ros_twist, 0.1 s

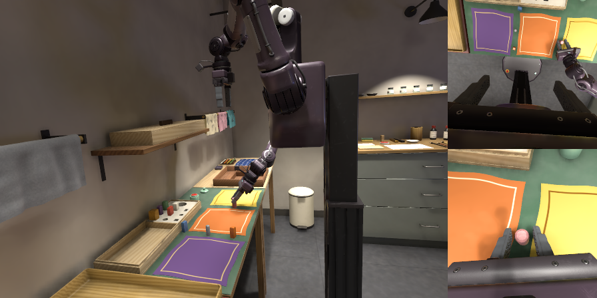R 361 -220 43, 62 17 -77, 27 -96 0, 35. L 307 19 527, 0 0 -100, 0 -100 0, 110. Base. Camera 39 978 519, 28 -95 -17, -96 -27 -7

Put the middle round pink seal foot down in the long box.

right_twist: {linear: {x: -0.003, y: -0.001, z: 0.000}, angular: {x: 0.00, y: 0.00, z: 0.00}}
right_gripper: {position: 0.000}
left_twist: {linear: {x: 0.000, y: 0.000, z: 0.000}, angular: {x: 0.00, y: 0.00, z: 0.00}}
left_gripper: {position: 0.110}
cmd_vel: {linear: {x: 0.000, y: 0.000}, angular: {z: 0.00}}
